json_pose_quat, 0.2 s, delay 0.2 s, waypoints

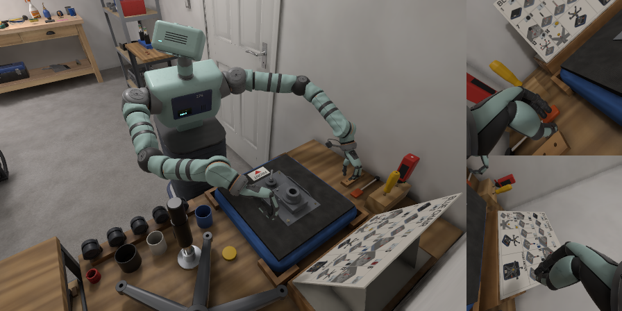R 787 15 244, 57 12 -81, 53 71 47, 0, tips 10 36 103, 18 41 105, 3 42 105. L 664 500 78, 3 -12 -99, -99 -11 -2, 18, tips 13 -24 105, 20 -55 106, 5 -54 106. Base. Camera 1144 -261 839, -70 32 -64, 44 90 -3
{"right": {"position": [0.787, 0.015, 0.244], "rotation": [0.257, 0.343, 0.888, 0.164], "gripper": 0.000, "thumb": [0.010, 0.036, 0.103], "index": [0.018, 0.041, 0.105], "middle": [0.003, 0.042, 0.105]}, "left": {"position": [0.664, 0.500, 0.078], "rotation": [0.034, 0.742, -0.668, 0.052], "gripper": 0.018, "thumb": [0.013, -0.024, 0.105], "index": [0.020, -0.055, 0.106], "middle": [0.005, -0.054, 0.106]}, "base": [0.000, 0.000, 0.000]}

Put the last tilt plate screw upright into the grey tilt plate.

{"right": {"position": [0.786, 0.015, 0.244], "rotation": [0.255, 0.341, 0.890, 0.165], "thumb": [0.011, 0.037, 0.103], "index": [0.018, 0.039, 0.105], "middle": [0.003, 0.042, 0.104]}, "left": {"position": [0.641, 0.589, 0.048], "rotation": [0.007, 0.813, -0.582, 0.012], "thumb": [0.013, -0.023, 0.105], "index": [0.020, -0.054, 0.105]}}
